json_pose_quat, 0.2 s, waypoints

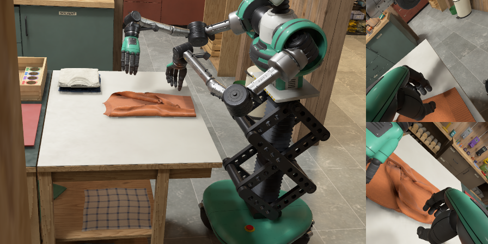R 592 -178 104, 5 7 -100, 8 99 8, 34, tips 15 22 125, 21 72 126, 4 71 125, -12 72 122, -27 74 109. L 401 -123 53, -1 0 -100, 6 100 0, 21, tips 15 -29 125, 21 -65 125, 4 -65 125, -13 -66 122, -28 -68 109. Base. Camera 867 1721 855, -23 -86 -46, -97 22 9
{"right": {"position": [0.592, -0.178, 0.104], "rotation": [0.025, 0.043, 0.998, 0.037], "gripper": 0.034, "thumb": [0.015, 0.022, 0.125], "index": [0.021, 0.072, 0.126], "middle": [0.004, 0.071, 0.125], "ring": [-0.012, 0.072, 0.122], "little": [-0.027, 0.074, 0.109]}, "left": {"position": [0.401, -0.123, 0.053], "rotation": [0.003, -0.030, -1.000, 0.000], "gripper": 0.021, "thumb": [0.015, -0.029, 0.125], "index": [0.021, -0.065, 0.125], "middle": [0.004, -0.065, 0.125], "ring": [-0.013, -0.066, 0.122], "little": [-0.028, -0.068, 0.109]}, "base": [0.000, 0.000, 0.000]}

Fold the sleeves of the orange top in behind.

{"right": {"position": [0.598, -0.163, 0.096], "rotation": [0.025, 0.039, 0.998, 0.045], "gripper": 0.035, "index": [0.021, 0.072, 0.125]}, "left": {"position": [0.401, -0.123, 0.047], "rotation": [0.003, -0.039, -0.999, 0.004], "index": [0.021, -0.065, 0.126], "little": [-0.028, -0.067, 0.109]}}
